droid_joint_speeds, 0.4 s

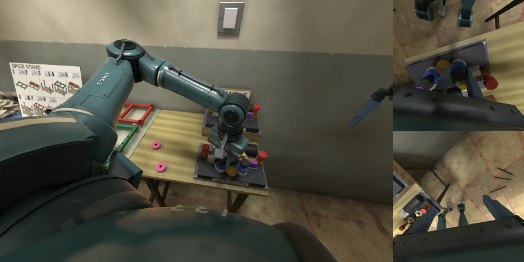R joints 105 31 -88 71 -81 104 -138, 546 -194 263, 0 0 -100, 0 -100 0, 110. L joints 102 39 -108 122 93 -76 -103, 363 126 90, 0 0 -100, 7 100 0, 35. Torso joints 347. Base. Camera 96 48 479, 59 42 -69, 58 -81 0

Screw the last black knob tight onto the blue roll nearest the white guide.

[0.00, 0.00, 0.00, 0.00, 0.00, 0.00, 0.00, 0.00, 0.18, 0.09, 0.17, 0.04, 0.26, -0.19, 0.00, 0.61, 0.000, 0.000, 0.000, 0.000]
